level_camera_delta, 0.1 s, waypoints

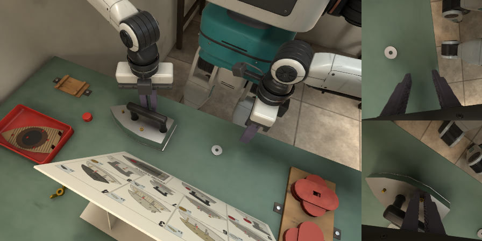R -69 526 350, 0 100 -4, 100 0 2, 10. L 210 526 288, 0 100 0, 41 0 91, 46. Base. Camera 580, 3 86 52, 100 -4 0

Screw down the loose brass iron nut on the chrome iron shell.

R500500501500504500496 L499500500499500502500 B500500500
